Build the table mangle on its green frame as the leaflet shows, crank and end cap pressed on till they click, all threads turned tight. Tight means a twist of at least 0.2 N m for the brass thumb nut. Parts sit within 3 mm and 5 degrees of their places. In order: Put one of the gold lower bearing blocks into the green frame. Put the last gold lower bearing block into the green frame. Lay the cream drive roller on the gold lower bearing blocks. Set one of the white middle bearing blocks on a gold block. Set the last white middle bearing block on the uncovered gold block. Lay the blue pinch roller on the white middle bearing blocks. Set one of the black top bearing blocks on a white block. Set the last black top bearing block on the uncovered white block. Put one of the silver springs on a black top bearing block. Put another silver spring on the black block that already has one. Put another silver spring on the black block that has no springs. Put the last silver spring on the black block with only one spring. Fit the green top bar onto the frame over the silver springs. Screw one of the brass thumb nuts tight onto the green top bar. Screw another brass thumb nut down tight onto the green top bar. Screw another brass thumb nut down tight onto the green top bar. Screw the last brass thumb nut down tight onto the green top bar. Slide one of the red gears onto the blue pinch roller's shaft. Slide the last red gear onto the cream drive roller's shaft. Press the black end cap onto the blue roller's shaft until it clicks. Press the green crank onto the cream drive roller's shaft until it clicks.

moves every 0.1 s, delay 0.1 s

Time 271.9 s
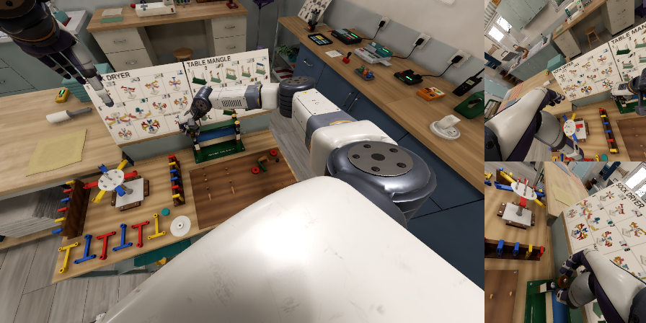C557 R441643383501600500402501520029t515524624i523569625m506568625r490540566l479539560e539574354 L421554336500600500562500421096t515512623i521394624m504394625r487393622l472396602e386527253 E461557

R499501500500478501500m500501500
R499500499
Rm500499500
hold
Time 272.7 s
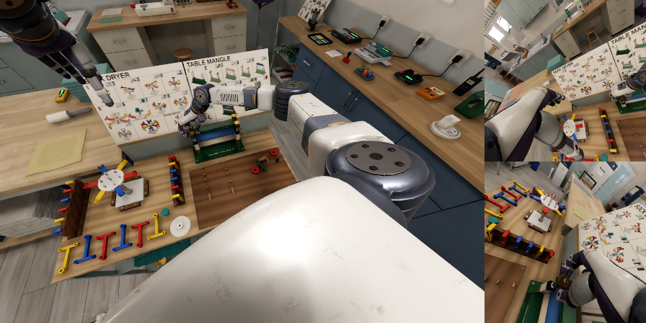C557 R440643383500600500400500495029t515525624i523569625m506569625r490540566l479539560e536576353 L421554335500600500562500421096t515512623i521394624m504394625r487393622l472396602e385527252 E461557

Rt501513497i500494499m500494498r500500498l500501498
Rt502522492i499493497m500492495r500500497l500500497
Rt503529489i498488496m499487495
Rt503527489r500500497l501500497
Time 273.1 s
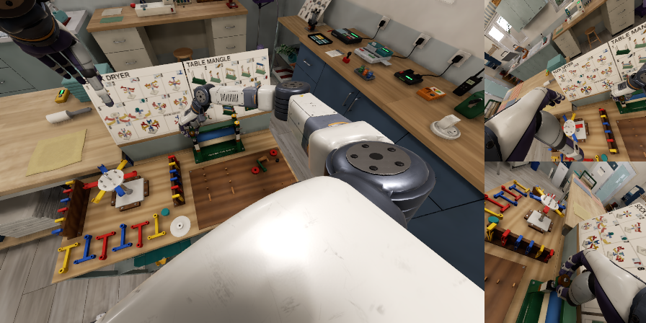C557 R441644383500600500400500496017t515531624i523562624m506564624r490540564l479539557e536577353 L421554335500600500562500421096t515512623i521394624m504394625r487393622l472396602e385527252 E461557

R498499500500503500500t503527489i499489496m499486494r500500497
R498499501500510500500i499490497l501501498
R498499501500516500500r500500497l500500498
R499499501500519500500l500500498e506490504
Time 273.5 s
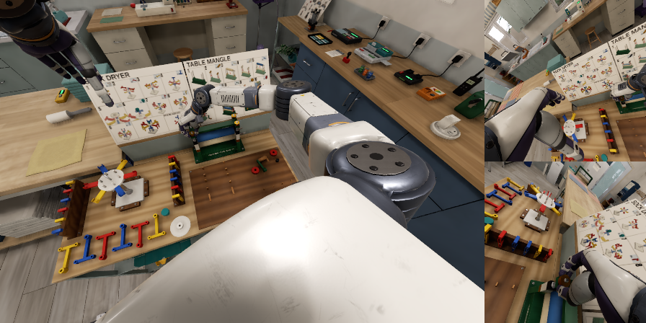C557 R441644383500600500400500507016t514531624i523560624m507565625r490540560l479540554e538576353 L421554336500600500562500421096t515512623i521394624m504394625r487393622l472396602e385527253 E461557

R499500502500519500500
R499500503500519500500t506528489i499493497m499484493r500501498l500501498
R499500504500519500500
R500500504500519499500
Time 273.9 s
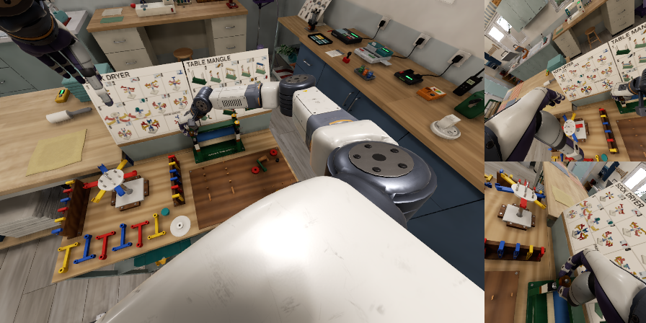C557 R440643383500600499404500530016t512531624i523559624m508566625r490541558l479540552e539573354 L421553336500600500562500421096t515512623i521394624m504394625r487393622l472396602e386527253 E461557

R500500505501516499500t508528488i499495498m497482492r499501498l500501499
hold
R501500506501504500500
Rt504527489i500498500m498479491r500502499
